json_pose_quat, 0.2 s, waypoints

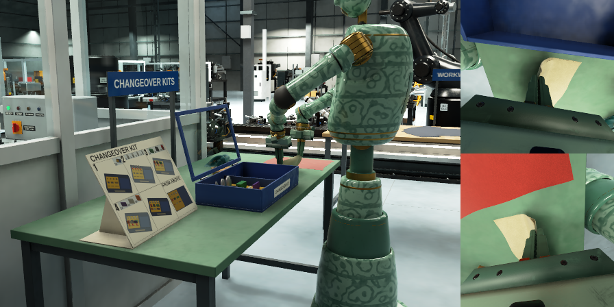R 308 -226 86, 3 17 -98, -98 22 1, 2. L 364 -3 86, -4 -17 -98, 98 -22 0, 2. Base. Camera -92 2100 504, 31 -93 -17, -95 -31 -1
{"right": {"position": [0.308, -0.226, 0.086], "rotation": [0.068, -0.622, 0.778, 0.058], "gripper": 0.002}, "left": {"position": [0.364, -0.003, 0.086], "rotation": [0.054, 0.777, 0.623, -0.071], "gripper": 0.002}, "base": [0.000, 0.000, 0.000]}

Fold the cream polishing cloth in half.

{"right": {"position": [0.291, -0.222, 0.061], "rotation": [0.070, -0.622, 0.778, 0.057], "gripper": 0.000}, "left": {"position": [0.348, 0.001, 0.061], "rotation": [0.054, 0.777, 0.623, -0.070], "gripper": 0.000}, "base": [0.000, 0.000, -0.001]}
